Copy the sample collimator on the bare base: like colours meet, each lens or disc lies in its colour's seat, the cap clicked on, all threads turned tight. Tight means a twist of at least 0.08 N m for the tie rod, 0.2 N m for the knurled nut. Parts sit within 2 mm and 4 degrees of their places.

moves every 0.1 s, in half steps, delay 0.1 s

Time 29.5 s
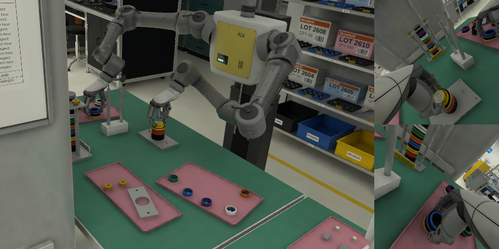C525 R412682650500600500421500439050t513517634i526583636m506583636r489543572e435591744 L488667605500600500582500558030t515474634i526428636m507427635r489453560e572638561

Rt500503500i500499500m500498499 Li500499500m500499500
Rt501510499i500498499m500495498r500500498 L503492497t499504500i500495500m500495500
Rt501516498i499496499m500493498r500500497 L505480492500506500500t499506500i500492500m500493500r500502505
Rt501516498i499494499m500493498r500500497 L512476476500514500500t499504500
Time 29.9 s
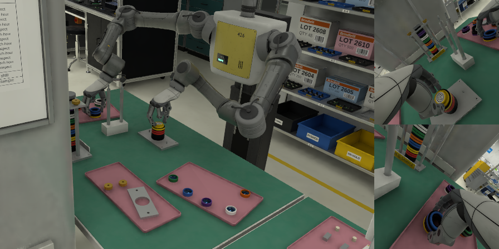C525 R412682650500600500421500439048t513518634i526581635m506582635r489543571e435591744 L488666605500600500582500557036t514476634i526424636m507424635r489453561e572638561

Rt501515498i499493499m500492498r500500497 L521486447500522500500r500501506
R504490500t501515498r500500497 L528498421501526502500r500501506e584464445
R510476498t501514498r500500497 L536508403501528502500m499499500r500501505e604458442
R525462497500498500500t501515498r500500497 L541514397500528500500
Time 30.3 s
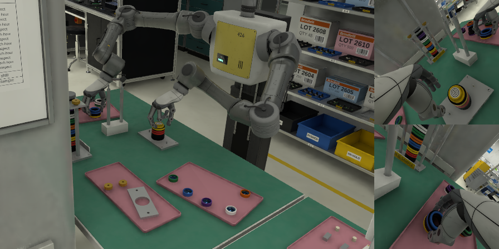C525 R413681650500600500421500439047t513519634i526581635m506582635r489543567e435591744 L491664593500600500590500543043t514479634i526419636m507420635r489456569e583632553

R549456494500496500500t501515498r500501497 L540516395500528500500
R571456491500496500500t501515498r500501497 L538516396501528502500r500500501
R589458488500496500500t501515497r500501497 L537516394501528502500
R600458486500494500500t501515497 L539518394500530500500
